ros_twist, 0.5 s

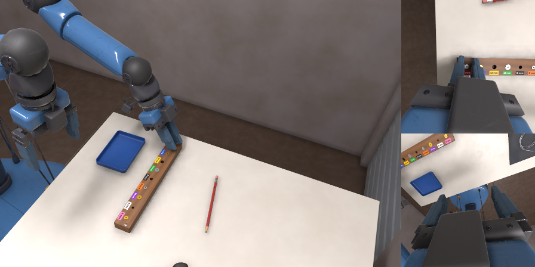R 569 -81 237, 0 0 -100, 0 -100 0, 94. L 648 222 39, 50 2 -87, 4 -100 0, 19. Camera 1080 -388 832, -35 61 -71, 84 54 6

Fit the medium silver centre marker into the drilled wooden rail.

right_twist: {linear: {x: 0.000, y: 0.000, z: 0.000}, angular: {x: 0.00, y: 0.00, z: 0.00}}
right_gripper: {position: 0.094}
left_twist: {linear: {x: -0.005, y: 0.001, z: 0.077}, angular: {x: 0.00, y: 0.00, z: 0.00}}
left_gripper: {position: 0.059}
